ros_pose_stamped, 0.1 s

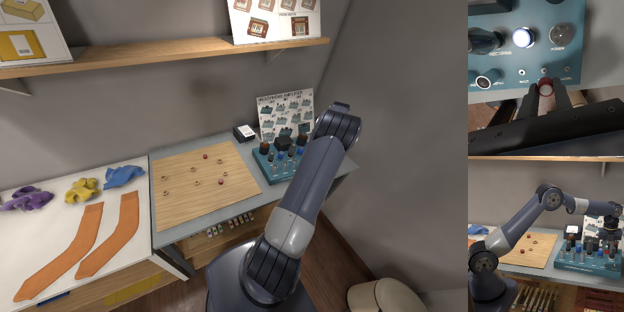R 409 -504 995, 0 0 -100, 14 -99 0, 25. Base. Camera 16 122 1567, 65 -26 -72, -37 -93 0
pose: {position: {x: 0.4094, y: -0.5044, z: 0.9949}, orientation: {x: -0.998, y: -0.070, z: 0.000, w: 0.002}}
gripper: {position: 0.0249}
base: {forward: 0.0000, left: 0.0000, turn_left: 0.000}

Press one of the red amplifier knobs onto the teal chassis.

pose: {position: {x: 0.4054, y: -0.5424, z: 0.9717}, orientation: {x: -0.998, y: -0.065, z: 0.001, w: 0.001}}
gripper: {position: 0.0139}
base: {forward: 0.0000, left: -0.0001, turn_left: 0.000}
